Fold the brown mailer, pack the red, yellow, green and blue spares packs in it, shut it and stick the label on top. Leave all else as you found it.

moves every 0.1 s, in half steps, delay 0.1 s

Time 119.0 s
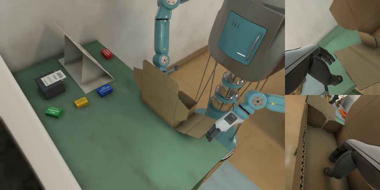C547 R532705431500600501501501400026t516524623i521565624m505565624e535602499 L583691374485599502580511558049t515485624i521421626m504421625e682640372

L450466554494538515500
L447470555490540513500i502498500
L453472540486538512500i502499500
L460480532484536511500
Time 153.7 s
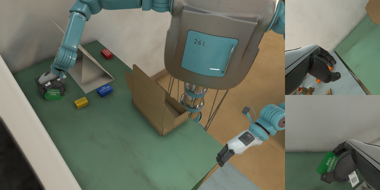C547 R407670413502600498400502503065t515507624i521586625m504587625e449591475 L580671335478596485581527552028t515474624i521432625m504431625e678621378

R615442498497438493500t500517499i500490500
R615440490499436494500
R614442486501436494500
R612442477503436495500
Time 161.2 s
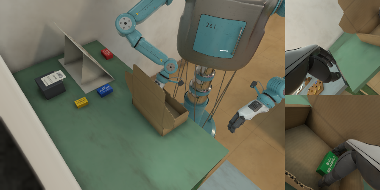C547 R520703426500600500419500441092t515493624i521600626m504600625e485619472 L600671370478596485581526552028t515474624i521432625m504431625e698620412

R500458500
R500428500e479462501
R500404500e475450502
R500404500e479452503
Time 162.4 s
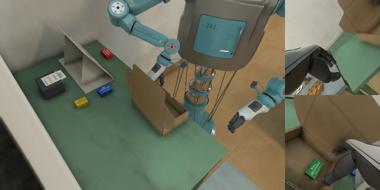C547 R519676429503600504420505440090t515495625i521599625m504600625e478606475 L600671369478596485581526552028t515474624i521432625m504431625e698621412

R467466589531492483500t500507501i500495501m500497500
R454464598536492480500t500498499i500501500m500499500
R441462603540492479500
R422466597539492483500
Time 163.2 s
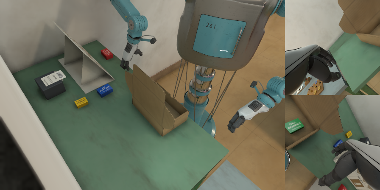C547 R491664464521585548431548446086t515496624i521597626m504598625e469590518 L600671370478596485581527552028t515474624i521432625m504431625e698621412

R383518466500500516500
R389526447493500521500
R396530436491502522500e495506453
R402532427486502523500e495504441
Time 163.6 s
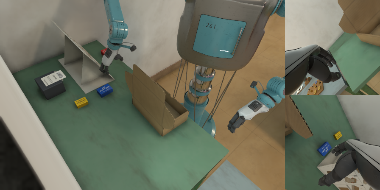C547 R466668457512587547426540446086t515496624i521597626m504598625e469591517 L600671370478596485581526552028t515474624i521432625m504431625e698621412

R408534421483502527500
R412536420481502526500
R417538419479502526500
R423536418480502524500
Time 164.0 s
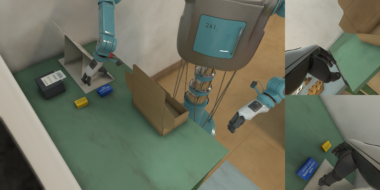C547 R446676441498592538419521445086t515496624i521597626m504598625e469593504 L600671369478596485581526552028t515474624i521432625m504431625e698621412

R432534422482502523500
R447528436485502519500
R464520452488500516500
R482510473
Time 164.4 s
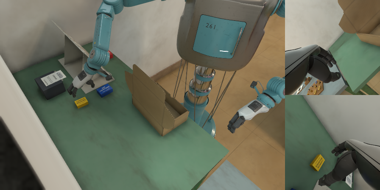C547 R432682427486595528416504445086t515496624i521597626m504598625e471599491 L600671369478596485581526552028t515474624i521432625m504431625e698621412

hold
R500502498498500501500
hold
hold
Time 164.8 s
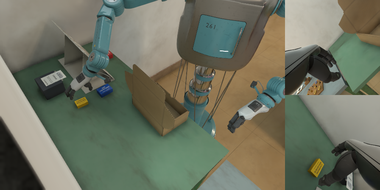C547 R430683425483595526416501445086t515496624i521597626m504598625e472600488 L600671370478596485581527552028t515474624i521432625m504431625e698621412

R493528503
R486556507e511524480
R485574511e516534475
R485576513e520538478
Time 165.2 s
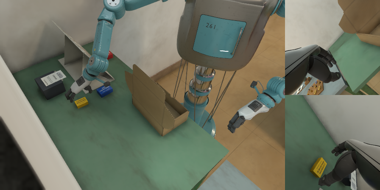C547 R428690425483595526416501445086t515496624i521597626m504598625e473603486 L600671370478596485581526552028t515474624i521432625m504431625e698621412

R488570516
R490556514
R494532509
hold
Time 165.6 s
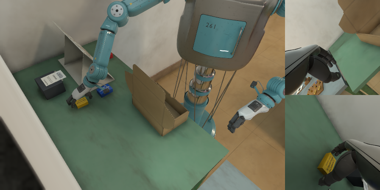C547 R426704428484595526416501445086t515496624i521597626m504598625e477611482 L599671370478596485581526552028t515474624i521432625m504431625e698621412

hold
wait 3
Rt500505500i500496500m500495500
hold
Rt500504500i500496500m500495500
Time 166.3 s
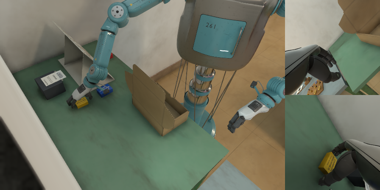C547 R426704429483595526417500445084t515498624i521596626m504596625e477612482 L600671370478596485581527552028t515474624i521432625m504431625e698620412

Rt500504500i500496500m500495500
Rt500504500i500496500m500495500
Rt500504500i500496500m500495500
Rt500504500i500496500m500495500
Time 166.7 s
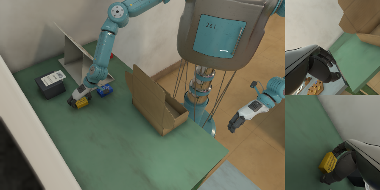C547 R426704429483595526417500445071t515504625i521590626m504589625e477612482 L600671370478596485581526552028t515474624i521432625m504431625e698620412

Rt500504500i500496500m500495500
Rt500504500i500496500m500495500
Rt500504500i500496500m500495500
Rt500504500i500495500m500495500
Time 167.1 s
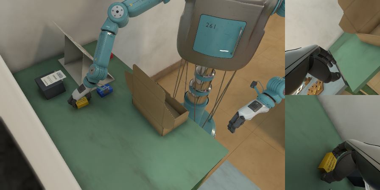C547 R426704429483595526417500445061t515508624i521585626m504584625e477612482 L600671370478596485581526552028t515474624i521432625m504431625e698620412

Rt500499500i500495500m499500500
Ri500495500m500501500
Rt500503500i500499500m500499500
Rt500511499i500496499m500496499
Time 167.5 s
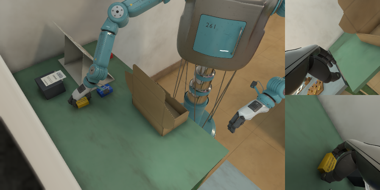C547 R426704429483595526417500445059t515508624i521581626m504582625e477612482 L600671370478596485581526552028t515474624i521432625m504431625e698620412

Rt501518499i500493499m500494499
Rt501517499i500491499
Rt501517498i500489499m500493499
hold
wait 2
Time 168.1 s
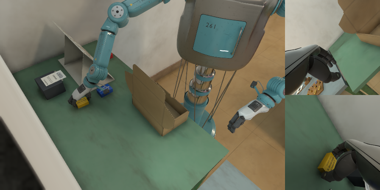C547 R426704429483595526417500445055t516511624i521580625m504581625e477612482 L600671370478596485581526552028t515474624i521432625m504431625e698620412

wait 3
R500496500
R500486500
R500478500
R498476500
R500476500
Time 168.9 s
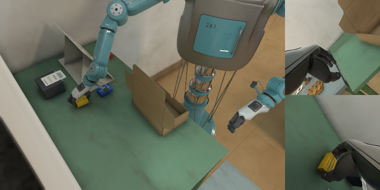C547 R426701428483595526417500445055t516511624i521580625m504581625e476610483 L599671370478596485581527552028t515474624i521432625m504431625e698620412

R500476500
R500476500
R500476500
R500480500
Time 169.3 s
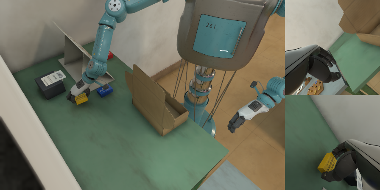C547 R426696429483595526416500445055t516511624i521580625m504581625e474607485 L600671369478596485581527552028t515474624i521432625m504431625e698620412

hold
hold
hold
R514480510503500497500
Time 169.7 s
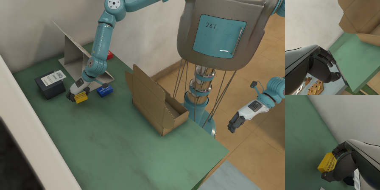C547 R426694429483595526417500445055t516511624i521580625m504581625e474606486 L600671369478596485581526552028t515474624i521432625m504431625e698620412

R530458521504502493500
R547434536507504487500
R559420545510504484500e479446561
R569408549512504482500
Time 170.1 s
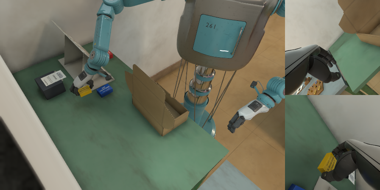C547 R433684434490595529416507446055t516511624i521580625m504581625e471600494 L599671370478596485581527552028t515474624i521432625m504431625e698620412

R574404552513506480500
R578402553513506478500
R580404552513504478500
R585408547513504480500
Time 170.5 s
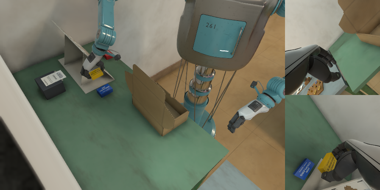C547 R450664445503593537416522450055t516511624i521580625m504581625e468591508 L599671370478596485581527552028t515474624i521432625m504431625e698620412

R593412543512504482500
R599418534512504482500
R607424527512504484500
R614438513509502488500
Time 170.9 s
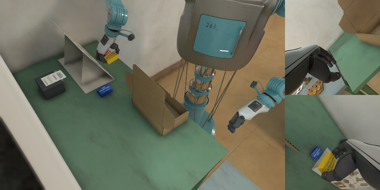C547 R470646453515589543418536454055t516511624i521580625m504581625e469587515 L600671370478596485581527552028t515474624i521432625m504431625e698620412

R622456498e495482452
R624480478
R622504461500498502500
R614530445496496507500
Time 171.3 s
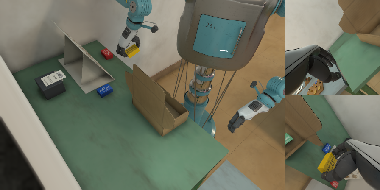C547 R495639451518588545420539455055t516511624i521580625m504581625e468584506 L600671370478596485581526552028t515474624i521432625m504431625e698621412

R602548436493496511500
R589562429490494514500e544518365
R580570424488494516500e558508370
R567576423486494517500e567514382
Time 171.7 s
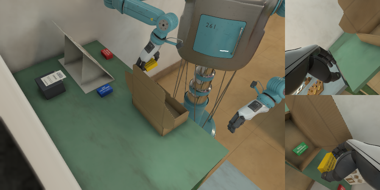C547 R515650437507591541418529450055t516511624i521580625m504581625e474586478 L599671369478596485581526552028t515474624i521432625m504431625e698620412

R560580422486492517500e572532398
R555584423486492517500e579546410
R551586422486494517500
R545586424485494519500
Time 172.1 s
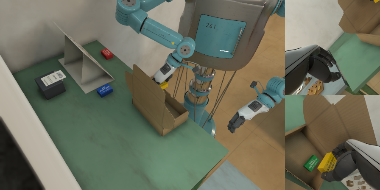C547 R527667420493594533418513444055t516511624i521580625m504581625e489592455 L599671369478596485581526552028t515474624i521432625m504431625e698621412

R539590431488494518500
R526594453491494510500
R512594474495496505500e546554488
R500586490e531552501
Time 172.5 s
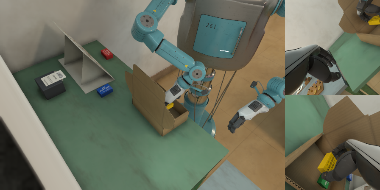C547 R534686408483595526419502441055t516511624i521580625m504581625e506605444 L600671369478596485581526552028t515474624i521432625m504431625e698621412

R497576497e520552509
R496564501498500500500e514542510
R498550501
R498528500
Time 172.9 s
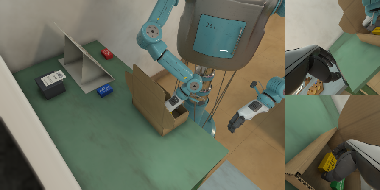C547 R534701407482595526419501441055t516511624i521580625m504581625e512615444 L599671370478596485581526552028t515474624i521432625m504431625e698621412

hold
R500500500
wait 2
Rt500509500i499495500m500496500
Rt501500500i500499500m500499500
Rt500499500i500501500m500501500
Rt500499500i500502500m500502500
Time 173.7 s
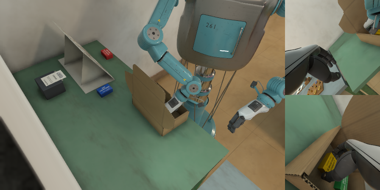C547 R534704407482595525420500441058t516509624i521581625m504581625e513617445 L600671370478596485581526552028t515474624i521432625m504431625e698621412

Rt500499500i500502500m500503500
Rt500498500i500503500m500503500
Rt500493500i500508500m500508500
Rt500490500i500512500m500511500
hold
